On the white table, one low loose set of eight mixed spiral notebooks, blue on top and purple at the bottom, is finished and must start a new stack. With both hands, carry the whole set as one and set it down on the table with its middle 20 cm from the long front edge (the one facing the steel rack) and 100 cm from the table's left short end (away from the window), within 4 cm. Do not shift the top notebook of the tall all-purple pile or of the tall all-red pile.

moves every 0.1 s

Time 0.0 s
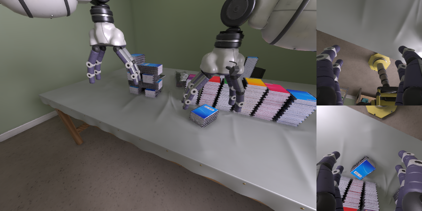C532 R562566360500600500400500509202t529383735i529616735m471616735r471384735e654503290 L444545392500600500600500491202t529617735i529383735m471383735r471617735e363482308

Lt500498500i500496499m500496499r500498500
Lt500503498i500488494m500488494r500497500
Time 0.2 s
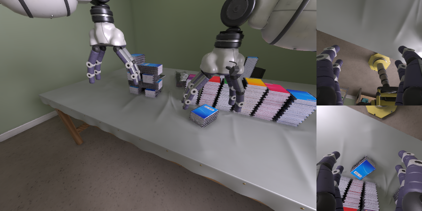C532 R562566360500600500400500509202t529383735i529616735m471616735r471384735e654503290 L444545392500600500600500491202t529616735i529381734m471381734r471615735e363482308

Lt500481506i500488494m500488494r500487504
Li500488494m500488494r500487504
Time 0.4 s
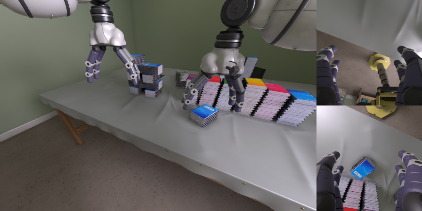C532 R562566360500600500400500509202t529383735i529616735m471616735r471384735e654503290 L444545392500600500600500491202t529607738i529372729m471372729r471609737e363482308

Lt500481506i500488494m500488494r500487504
Lt500480504i500488493m500488493r500487503
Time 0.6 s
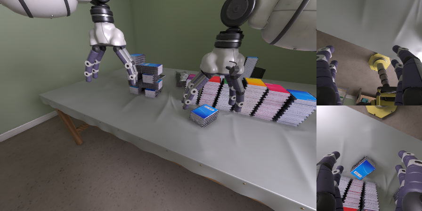C532 R562566360500600500400500509202t529383735i529616735m471616735r471384735e654503290 L444545392500600500600500491202t529595741i529365726m471365726r471601739e363482308

Lt500475503i500488493m500488493r500487503
Lt500475502i500490494m500490494r500487503
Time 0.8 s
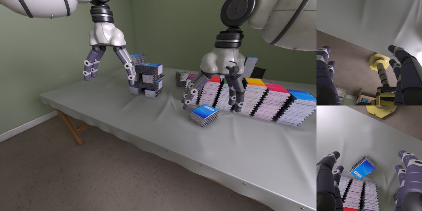C532 R562566360500600500400500509202t529383735i529616735m471616735r471384735e654503290 L444545392500600500600500491194t529577743i529357721m471357721r471592741e363482308

Lt500476500r500487502
Lt500476499i500495497m500495497r500487502
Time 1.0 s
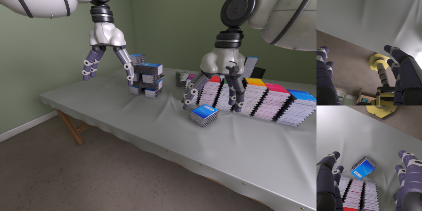C532 R562566360500600500400500509202t529383735i529616735m471616735r471384735e654503290 L444545392500600500600500491183t529562743i529354719m471354719r471584742e363482308

Lt500477498r500487501
Lt500477497r500487501
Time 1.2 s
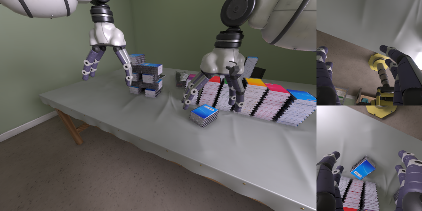C532 R562566360500600500400500509202t529383735i529616735m471616735r471384735e654503290 L444545392500600500600500491169t529546742i529352718m471351718r471576743e363482308

Lt500477495r500487500
Lt500477494r500487501
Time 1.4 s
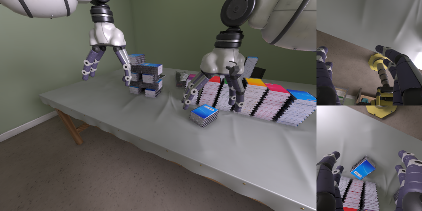C532 R562566360500600500400500509202t529383735i529616735m471616735r471384735e654503290 L444545392500600500600500491154t529531739i529351718m471351718r471568743e363482308

R501502502500499500500 L503502501500499500500t500477492r500487500
R503504506500497500500 L506506502500497500500t500478490r500487500
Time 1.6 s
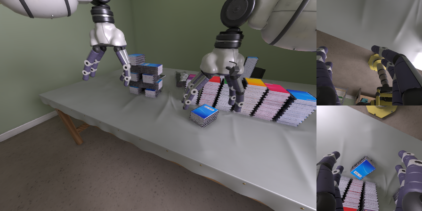C532 R562566361500600500400500508202t529383735i529616735m471616735r471384735e655503290 L445546392500600500600500492138t529515733i529351718m471351718r471560744e364483309

R506508512500494500500 L513512505500493500500t500478489r500487499
R507512518500491500500 L519518507500490500500t500479488r500487499
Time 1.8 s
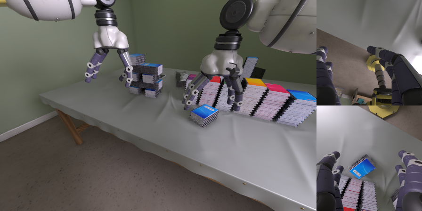C532 R564568364500600500400500502202t529383735i529616735m471616735r471384735e655504291 L448549393500600500600500499124t529501726i529351718m471351718r471552743e365483310

R509515521500488500500 L523521509500486500500t500480487r500487499
R510516522500486500500e499512508 L524522509500484500500t500481485r500487498
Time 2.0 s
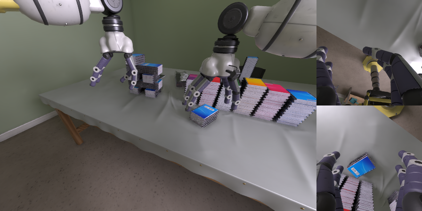C532 R566572369500600499400500491202t529383735i529616735m471616735r471384735e654508293 L453554395500600499599500511110t529487717i529351718m471351718r471544742e370483312

R509515521501485500500e499511507 L524521508500483500500t500482485r500487498e521499508
R508514520501485500500e499511507 L522521508500483500500t500484484r500487498e520499507
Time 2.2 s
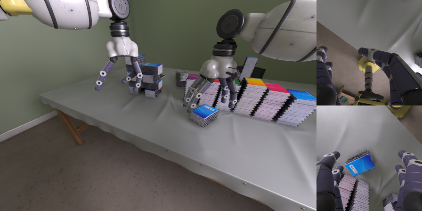C532 R568575373499600499402499479202t529383735i529616735m471616735r471384735e654510295 L458558397499600498597501524098t529475707i529351718m471351718r471536741e375483314

R509514521501484500500 L522520508500483499500t500485483r500487497e518500507
R509514521502484499500 L521520508501483499500t500486482r500488497
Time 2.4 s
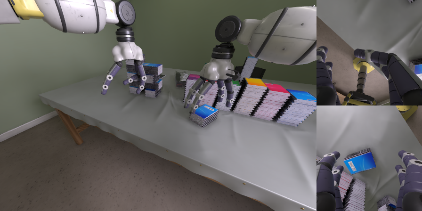C532 R570578378499600498406499467202t529383735i529616735m471616735r471384735e653513297 L463563399499600498593501538089t529465695i529351718m471351718r471527739e380483316

R509514522502485499500 L521519508501483499500t500488483r500488496
R509515522502485500500 L520518507501483500500t500490487r500488496
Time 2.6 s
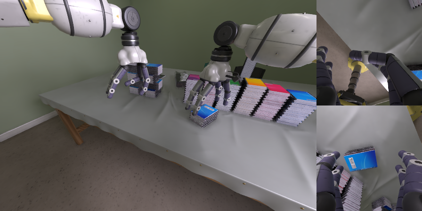C532 R572581383500600499411499455202t529383735i529616735m471616735r471384735e653516300 L468567401499600498586501550080t529457684i529351718m471351718r471520737e384484318

R510516523501486500500 L520519508501483500500t500494494r500488496e514507510
R510516523501488500500 L520519507501483499500r500488496e510513513
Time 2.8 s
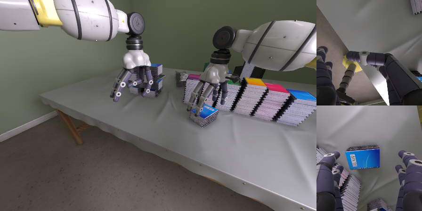C532 R574585388499600498416498445202t529383735i529616735m471616735r471384735e652520302 L472572402499600498579502562077t529453680i529351718m471351718r471513734e388485320

R508513520502492499500 L521519508501483499500r500488495e513512512
R506509513502497499500 L521520508500483499500r500489495e517507509
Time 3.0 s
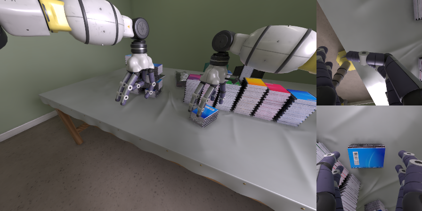C532 R576587392500600498419499441202t529383735i529616735m471616735r471384735e651522303 L477576404500600498569502572076t529453680i529351718m471351718r471505731e392488323

R503503506 L522519508500483499500r500489495
R500501502 L523521508501483500500r500489495
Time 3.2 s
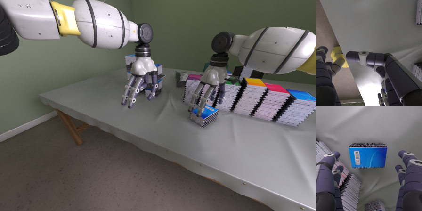C532 R577588393500600499419499441202t529383735i529616735m471616735r471384735e651523304 L482581406500600497558502581076t529453680i529351718m471351718r471499728e397490325

R500501501 L524523509501484500500r500489494e518513511
L523522508501486500500r500489494e514519514
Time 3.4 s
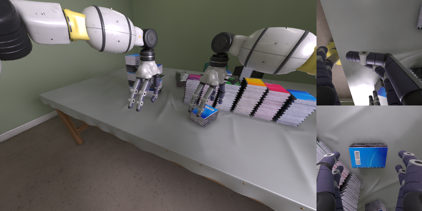C532 R577588393500600499419500441202t529383735i529616735m471616735r471384735e650523304 L487586408500600497548503588076t529453680i529351718m471351718r471492725e402492327

L519518507501490499500t500499499r500490494
L513512505501494499500t500499494r500490493
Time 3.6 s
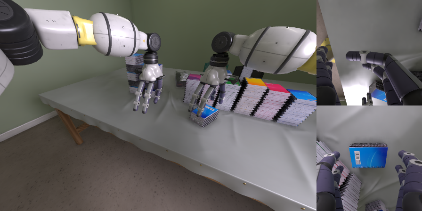C532 R577588393500600500419500441202t529383735i529616735m471616735r471384735e651522303 L491589409500600497541503591076t529452679i529351718m471351718r471485721e405496330

L507506503501497499500t500500490r500490493
Lr500491493
